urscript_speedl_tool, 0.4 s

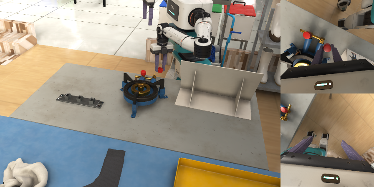R 70 631 1874, 0 100 0, -25 0 97, 128. L 147 806 1488, 0 100 0, 95 0 31, 33. Base. Camera 1722, 2 55 83, 100 -3 0

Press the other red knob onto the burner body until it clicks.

speedl(in_tool([0.000, 0.000, 0.000, 0.00, 0.00, 0.00]), a=5) # right
rq_move(0) # right
speedl(in_tool([0.036, 0.017, 0.021, -0.01, 0.01, 0.16]), a=5) # left
rq_move(255) # left
set_base([0.000, 0.000, 0.000])
